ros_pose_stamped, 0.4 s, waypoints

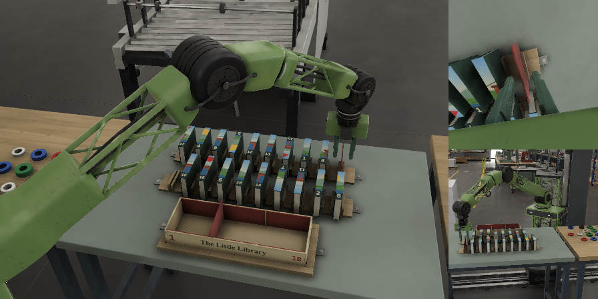R 1105 -128 74, 0 0 -100, 59 -81 0, 34. Base. Camera 199 -758 933, 48 64 -61, 77 -63 -6
pose: {position: {x: 1.1052, y: -0.1279, z: 0.0744}, orientation: {x: -0.951, y: -0.310, z: 0.001, w: 0.001}}
gripper: {position: 0.0340}
base: {forward: 0.0000, left: 0.0000, turn_left: 0.000}

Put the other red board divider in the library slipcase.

pose: {position: {x: 1.1061, y: -0.1273, z: 0.0526}, orientation: {x: -0.951, y: -0.310, z: 0.000, w: 0.001}}
gripper: {position: 0.0013}
